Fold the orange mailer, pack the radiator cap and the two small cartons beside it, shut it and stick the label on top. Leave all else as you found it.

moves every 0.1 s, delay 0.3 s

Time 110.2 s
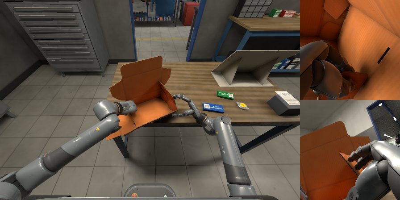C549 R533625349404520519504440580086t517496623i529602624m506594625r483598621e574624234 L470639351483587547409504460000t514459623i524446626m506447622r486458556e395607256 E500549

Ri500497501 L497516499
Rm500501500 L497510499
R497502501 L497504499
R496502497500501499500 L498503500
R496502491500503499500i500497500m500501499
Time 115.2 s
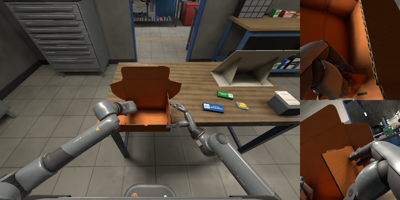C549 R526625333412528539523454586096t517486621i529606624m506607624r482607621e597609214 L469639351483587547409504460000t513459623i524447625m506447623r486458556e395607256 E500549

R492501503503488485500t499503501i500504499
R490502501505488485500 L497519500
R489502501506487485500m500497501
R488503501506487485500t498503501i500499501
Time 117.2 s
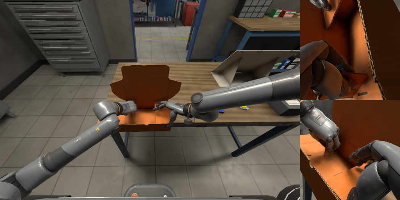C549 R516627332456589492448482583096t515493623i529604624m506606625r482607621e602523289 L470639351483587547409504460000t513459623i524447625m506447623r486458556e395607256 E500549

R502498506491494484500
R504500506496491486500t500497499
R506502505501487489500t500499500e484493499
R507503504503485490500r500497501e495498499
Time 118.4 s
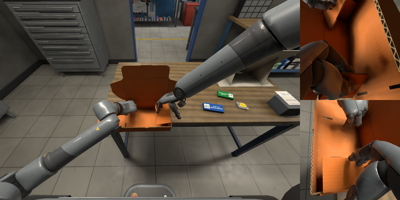C549 R523623336515597481420524555096t517487622i529604624m506606625r482606622e569499294 L470639351483587547409504460000t513459623i524447625m506447623r486458556e396607256 E500549

R506510506504490512500m500498500r500502500
R505512506502493515500
R506512507502495517500
R506509507502498513500
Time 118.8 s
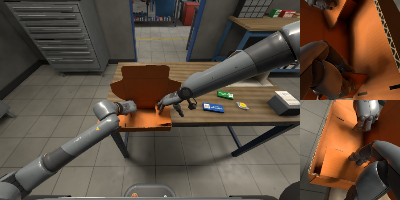C549 R527626338514599495406514532096t517487622i529604624m506608624r482605621e585509293 L470639351483587547409504460000t513459623i524447625m506447623r486458556e396607256 E500549

R504505505
R500503504500500501500
Rm500497501
hold
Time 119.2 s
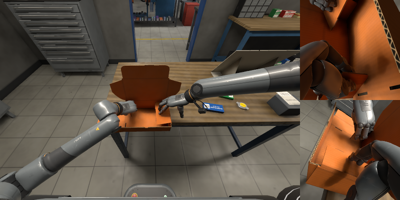C549 R528629339492600499403493524096t517487622i529604624m506609624r482607621e605529287 L469639351483587547409504460000t513459623i524447625m506447622r486458556e395607256 E500549

Rt500501500i500499500m500496501r500499500
R498503504t500506502i499494501m500492501r501493500 L498518500
R495503505t500511501i499489500m500487500r501488500 L497516500
R494503505499499500500t500515501i499490499m500488500r501489500 L498515500
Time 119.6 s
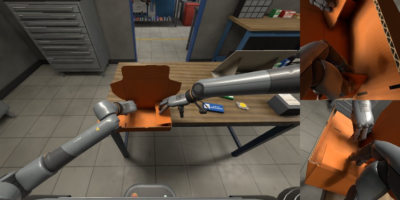C549 R529629340491600500403491524096t517487622i529604624m506608624r482607621e606530287 L470639351483587547409504460000t513459623i524447625m506447623r486458556e396607256 E500549

R495503505500498500500t500513500m500488500r501489500
R497504504501497499500t500510500i499492500m500487501r501489500
R497504504501497499500t500505500i499494500m500489500r500495500
R496504504500497499500t500508500i500494500m500497500r501494500
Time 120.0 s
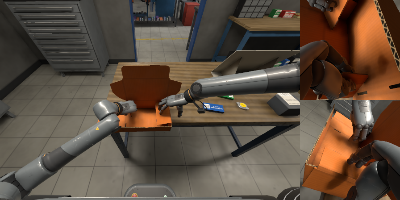C549 R527629340491600499403491524086t517496624i528596626m506601624r483598621e605530288 L470639351483587546409504460000t513459623i524447625m506446623r486458556e396606256 E500549

R496505504499497498500t501520499i499489500m500495500
R496505504500497498500t502530495i499483499m500492500
R496505504500497498500t500494500i500502500m500494500
R496506504500496498500t499483501i501505500
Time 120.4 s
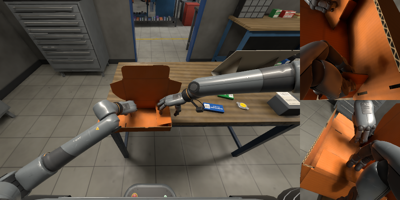C549 R525630341491600500402491518063t517509624i527586625m506591624r484588621e604532290 L470639351483587546409504460000t513459623i524447625m506446623r486458556e396606256 E500549

R496506504500496498500t499481501i501507500
R496506504499496498500t499492500m500499501
R496506505499496497500t500499500i500501500m500499501
R495506505i500499500
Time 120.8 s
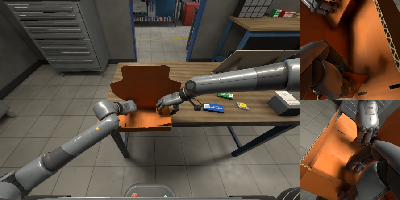C549 R523630342494600500401494513053t517515624i527583625m506585624r484586621e602532292 L470639351483587546409504460000t513459623i524447625m506447623r486458556e395606256 E500549

R495506506499500498500
R497505505500501498500
R499504504
hold
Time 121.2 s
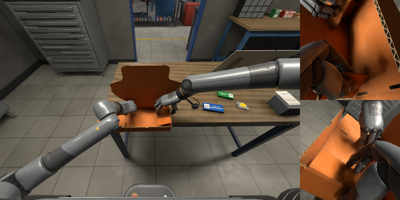C549 R521631343496600500400496508062t517507624i527586625m506585624r484586621e600533295 L470639351483587546409504460000t513459623i524447625m506447623r486458556e396606256 E500549

Rm500500501
Ri500499500m500498501r500499500
R499504502499498497500t500504500i500495500m500495500r500495500 L498512500
R498504500500495493500e486490508 L498507500
R498504500500495493500t500504500i500495500m500495500r500495500 L498506500
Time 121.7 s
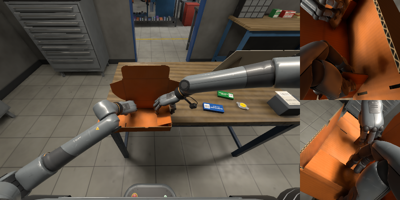C549 R520632344498600500400498509061t517508624i527585625m506585624r484586621e598533296 L470639351483587546409504460000t513459623i524447625m506447623r486458556e395606256 E500549

R500504500t500499500i500495500r500495500
R502505500i500495500m500495501r500495500 L499506500
R503507500i500495500r500495500
R503509501499500498500t499500500i500495500m500495500r500495500
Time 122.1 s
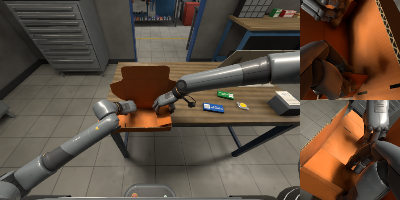C549 R520632343503600500400503504057t517509624i527581625m506583624r484581621e595530297 L469639350483588545409503460000t514459623i524447625m506446623r486458556e395606256 E500549

R503511501499500497500i499495500m500495500r500495500
R504512502499500497500i499495500r500495500
R505513502499500497500t500501500i499494500m500495501r500495500
R506514502499500496500t500501500r500494500
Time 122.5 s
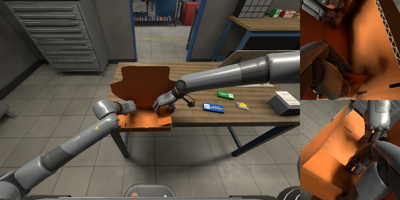C549 R520632344504600501400504503056t517507624i526578625m506581624r485575621e594531298 L469639350483588545408503460000t514459623i524447625m506446623r486458556e395606256 E500549

R507516503i499494500
R508517503498501495500i499494500m500495500r501494500
R509518504t499502500i499494500m500495500r501494499
R509519504499501495500i499493499
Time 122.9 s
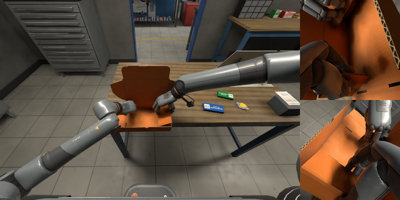C549 R519633344506600501400506502056t517505624i526576625m506578624r485572621e594531299 L469639351483587545408503460000t514459623i524447625m506446623r486458556e396606257 E500549

R511520504499501495500t499502500i499493499m500495500r501494500
R512521505498501494500 L502506502
R511522504498501494500r501494500
R511523503t500503500m500496500
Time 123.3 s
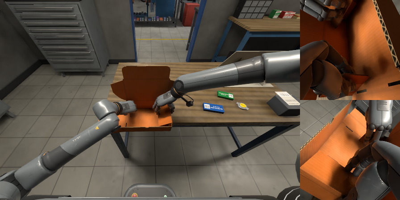C549 R519633345507600501400507502056t517503624i526574625m506576624r485570621e593531300 L470639351483587545408503460000t513459623i524447625m506446623r486458556e396606257 E500549

R511523503498502494500r501494500
R512524503
R513525503497502495500
R513526503497502496500
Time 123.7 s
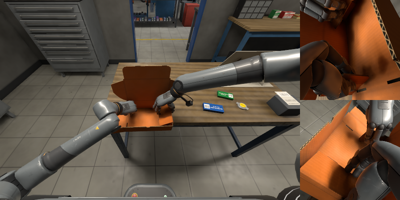C548 R520633346509600502400509501056t517501623i526572625m506574624r486568621e593531301 L470639351483587545408503460000t513459623i524447625m506446623r486458556e396606258 E500549

R514527503r501494500
R514528503t500514500m500498500r500501500
R502503505499500500500t501531498i499487497m500494499 L502503505499500500500
Rt503546492i498478493m500489497
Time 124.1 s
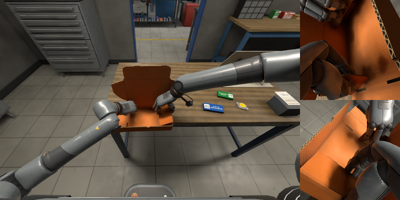C548 R520633346509600502400508502056t517501623i526572624m506574624r486568621e593531301 L470639351483587545408503460000t513459623i524447625m506446623r486458556e396606258 E500549

Rt503546491i498476493m500487497
Ri498476493m500486497r501493498
R498506500t502536493i498479494m500488497 L497504500
Rt502531495i499482496m500490498r500496499
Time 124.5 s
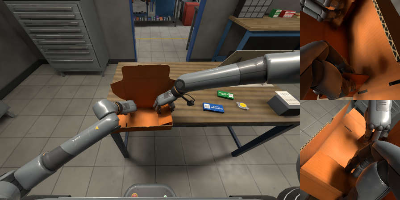C549 R520632345506600502400506501050t517506624i526572625m506574624r485569621e594531298 L470639350483587546408504460000t514459623i524447625m506446623r486458556e395606257 E500549

R499506500t502530495i499485496m500492498r500499500
Rt502525497i499488497m500494499
Rt501519498i499491498m500495499r500500501 Lt507465481i498520490m500516491
Rt501514499i500494499m500497500r500501501 Lt503483493i499510496m500507496
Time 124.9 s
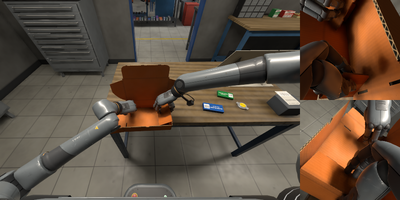C549 R519632346506600502400506502046t516508624i526569624m506572624r486566620e594531298 L469639350483587546408503460000t514459623i524447625m506446623r486458556e395606256 E500549

Rt501508500i500497500m500499501r500500501 L499503501t500501500i500499500m500501500
Li500499500m500499500
Rm500499500r500499500 Lt500501500i500498500m500498500
R501507500 Lt500501500i500498500m500498500
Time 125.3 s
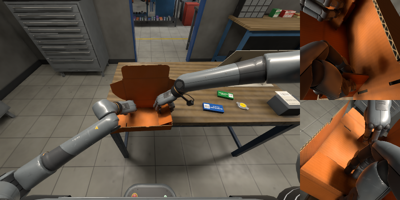C549 R519632346506600502400506502047t516507624i526569624m506571624r486565621e593531298 L469639350483587546408503460000t514459623i524447625m506446623r486458556e395606256 E500549

L500501501t500503500i500496500m500497500
L500488500t502509500i501489500m500489501r500501505
L500471497t504516500i501485499m500484501
L501462496t503517500i502483499m500482501r500501506
